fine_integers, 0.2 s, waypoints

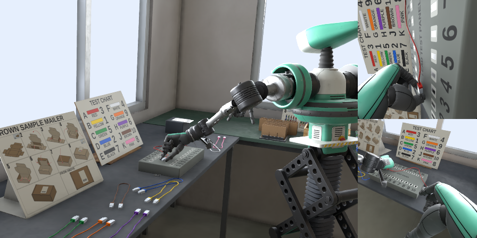R 300 237 198, -36 35 -87, 69 73 1, 72, tips 15 -12 123, 15 106 124, 6 44 75, -10 40 66, -21 39 60. L 273 646 59, -24 73 -64, -96 -29 3, 1, tips 18 -38 124, 15 -64 127, 7 -45 62, -10 -43 55, -22 -42 50. Base. Camera -1364 1530 635, 85 -49 -21, -49 -87 6
29973,23714,19778,-9765,-24587,-2770,7197,1508,-1225,12300,1550,10553,12379,590,4390,7461,-1015,4000,6642,-2103,3934,5997,27282,64627,5893,-19822,14913,9531,140,1793,-3825,12398,1497,-6385,12726,651,-4545,6203,-997,-4346,5531,-2236,-4239,5013,0,0,0

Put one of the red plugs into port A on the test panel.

29959,23743,19771,-9767,-24591,-2767,7192,1492,-1201,12307,1571,10563,12422,591,4390,7453,-1023,4027,6628,-2143,3931,6022,27175,64711,5759,-19861,14934,9490,553,1847,-3328,12397,1448,-6636,12629,638,-4505,6251,-1000,-4300,5617,-2182,-4195,5072,-8,-12,-1
